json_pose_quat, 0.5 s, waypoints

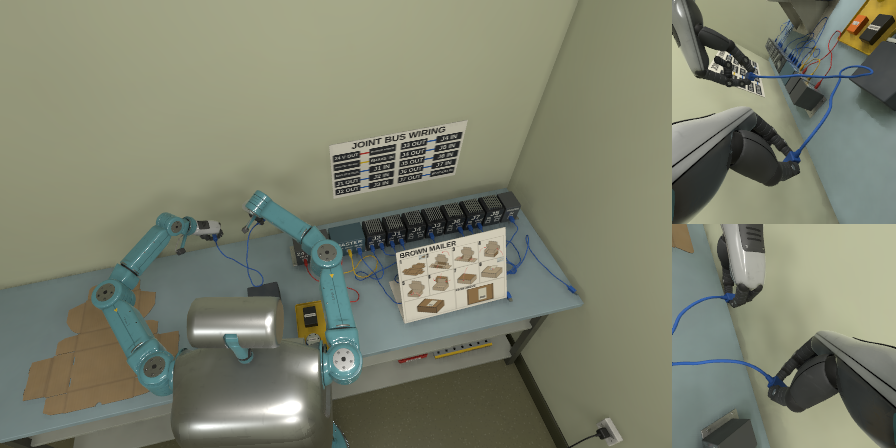R 631 43 328, 13 -17 -98, 78 63 0, 3, tips 16 34 124, 16 60 125, 6 45 63. L 616 223 265, 32 11 -94, -34 94 -1, 3, tips 15 -34 124, 17 -60 126, 7 -45 62. Base. Camera -356 -259 1492, 63 2 -78, -4 -100 -5
{"right": {"position": [0.631, 0.043, 0.328], "rotation": [0.097, 0.427, 0.898, -0.048], "gripper": 0.003, "thumb": [0.016, 0.034, 0.124], "index": [0.016, 0.060, 0.125], "middle": [0.006, 0.045, 0.063]}, "left": {"position": [0.616, 0.223, 0.265], "rotation": [0.167, -0.172, 0.971, 0.026], "gripper": 0.003, "thumb": [0.015, -0.034, 0.124], "index": [0.017, -0.060, 0.126], "middle": [0.007, -0.045, 0.062]}, "base": [0.000, 0.000, 0.000]}

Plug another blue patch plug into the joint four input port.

{"right": {"position": [0.643, 0.033, 0.348], "rotation": [0.096, 0.442, 0.890, -0.050], "gripper": 0.000, "thumb": [0.018, 0.049, 0.119], "index": [0.019, 0.044, 0.119], "middle": [0.006, 0.044, 0.064]}, "left": {"position": [0.618, 0.217, 0.293], "rotation": [0.166, -0.167, 0.972, 0.025], "gripper": 0.000, "thumb": [0.018, -0.052, 0.118], "index": [0.018, -0.042, 0.119]}}
